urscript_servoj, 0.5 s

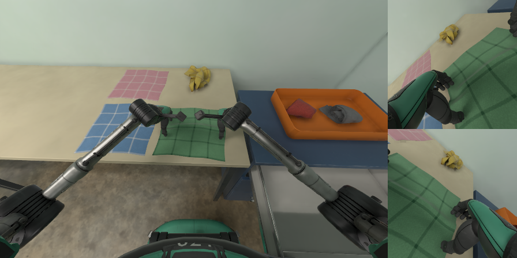R joints 32 29 -43 111 8 -84 52, 508 -113 802, 1 -1 -100, 99 -10 2, 68, tips 15 5 124, 21 88 125, 4 89 125, -12 89 121, -28 90 109. L joints 32 32 -40 109 16 -75 40, 523 115 801, 2 0 -100, -100 10 -2, 68, tips 15 -5 125, 21 -88 125, 3 -88 125, -12 -89 122, -28 -90 109. Torso joints 240. Base. Head 0 45. Camera 136 0 1284, 61 0 -79, 0 -100 0
servoj([0.5550, 0.5112, -0.7475, 1.9327, 0.1475, -1.4613, 0.9133]) # right
rq_move(74) # right
set_thumb([0.015, 0.005, 0.124]) # right
set_index([0.021, 0.088, 0.125]) # right
set_middle([0.004, 0.089, 0.125]) # right
set_ring([-0.012, 0.089, 0.121]) # right
set_little([-0.028, 0.090, 0.109]) # right
servoj([0.5595, 0.5499, -0.7059, 1.8942, 0.2846, -1.3073, 0.6997]) # left
rq_move(75) # left
set_thumb([0.015, -0.005, 0.125]) # left
set_index([0.021, -0.088, 0.125]) # left
set_middle([0.003, -0.088, 0.125]) # left
set_ring([-0.012, -0.089, 0.122]) # left
set_little([-0.028, -0.090, 0.109]) # left
set_torso([0.240])
set_base([0.000, 0.000, 0.0000])
set_head([0.0013, 0.7862])

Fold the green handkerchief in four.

servoj([0.5437, 0.5094, -0.7540, 1.9147, 0.1356, -1.4372, 0.9182]) # right
set_thumb([0.014, 0.005, 0.124]) # right
servoj([0.5506, 0.5461, -0.7115, 1.8749, 0.2746, -1.2842, 0.7002]) # left
rq_move(74) # left
set_thumb([0.015, -0.005, 0.124]) # left
set_index([0.021, -0.089, 0.125]) # left
set_middle([0.003, -0.088, 0.126]) # left
set_little([-0.028, -0.091, 0.109]) # left
